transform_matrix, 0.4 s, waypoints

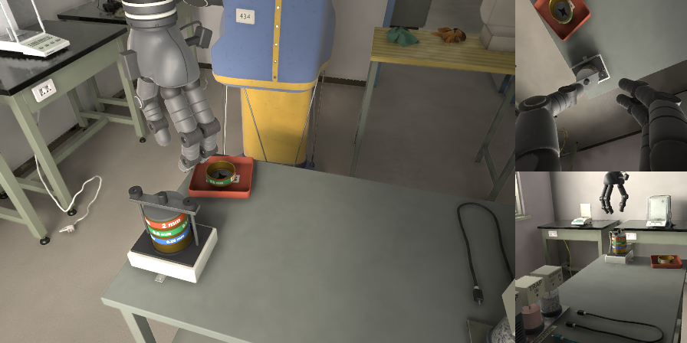R 895 43 278, 0 1 -100, 52 86 1, 57, tips 0 -41 176, 15 39 178, -15 39 178. Base. Camera 1289 267 580, -75 -19 -63, -24 97 -1
matrix: -0.857 0.516 -0.001 0.895 0.516 0.857 0.008 0.043 0.005 0.006 -1.000 0.278; gripper: 0.057; thumb: 0.000 -0.041 0.176; index: 0.015 0.039 0.178; middle: -0.015 0.039 0.178
base: 0.000 0.000 0.000

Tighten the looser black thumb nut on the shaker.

done
